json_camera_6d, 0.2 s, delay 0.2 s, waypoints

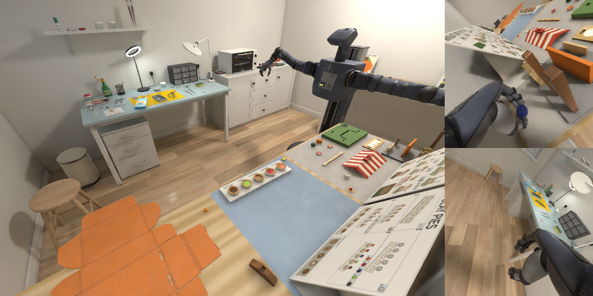R 410 -697 1765, 3 82 57, -100 6 -3, 39, tips 15 20 125, 23 74 126, 6 74 126, -10 40 66, -21 39 60. L 1072 47 848, 5 84 54, 88 -30 38, 26, tips 14 -25 124, 24 -65 126, 6 -66 125, -10 -41 61, -21 -40 56. Base. Camera 621, -3 -82 -57
{"right": {"position": [0.410, -0.697, 1.765], "rotation": [0.061, 0.571, -0.819, -0.998, 0.059, -0.033], "gripper": 0.039, "thumb": [0.015, 0.020, 0.125], "index": [0.023, 0.074, 0.126], "middle": [0.006, 0.074, 0.126], "ring": [-0.010, 0.040, 0.066], "little": [-0.021, 0.039, 0.060]}, "left": {"position": [1.072, 0.047, 0.848], "rotation": [-0.478, -0.457, 0.750, 0.877, -0.297, 0.377], "gripper": 0.026, "thumb": [0.014, -0.025, 0.124], "index": [0.024, -0.065, 0.126], "middle": [0.006, -0.066, 0.125], "ring": [-0.010, -0.041, 0.061], "little": [-0.021, -0.040, 0.056]}, "base": [0.000, 0.000, 0.000]}

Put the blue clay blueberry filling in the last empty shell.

{"right": {"position": [0.410, -0.697, 1.765], "rotation": [0.073, 0.568, -0.820, -0.997, 0.063, -0.045], "gripper": 0.040, "thumb": [0.015, 0.019, 0.125], "index": [0.023, 0.074, 0.126], "middle": [0.006, 0.074, 0.126], "ring": [-0.010, 0.040, 0.066], "little": [-0.021, 0.039, 0.059]}, "left": {"position": [1.062, -0.038, 0.806], "rotation": [-0.478, -0.459, 0.749, 0.877, -0.298, 0.377], "gripper": 0.012, "thumb": [0.016, -0.031, 0.123], "index": [0.023, -0.060, 0.124], "middle": [0.006, -0.064, 0.124], "ring": [-0.010, -0.041, 0.061], "little": [-0.021, -0.040, 0.055]}, "base": [0.000, 0.000, 0.000]}
